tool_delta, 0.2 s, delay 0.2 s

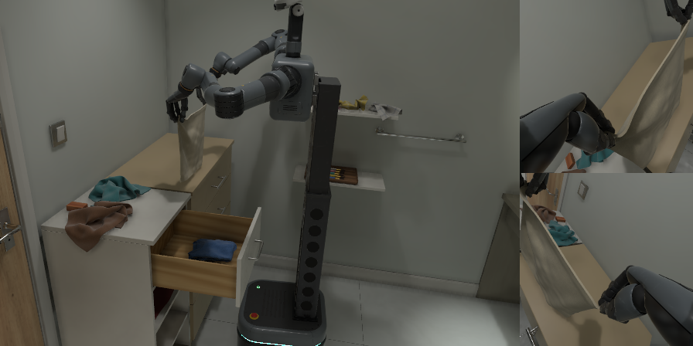R -256 467 2057, 7 100 1, -98 7 -20, 0, tips 17 46 123, 24 54 125, 6 49 125, -13 47 121. L -320 466 1700, 6 100 -4, 85 -7 -52, 0, tips 16 -36 125, 24 -51 125, 6 -50 125, -13 -47 121. Base. Camera 1735, 2 38 92, 100 -5 0

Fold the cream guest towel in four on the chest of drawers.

R485536528497500500500t503516492i499487495m500493496r500500500 L487464528503500500501t504476490i499514494m500508496r500500500 B500500500
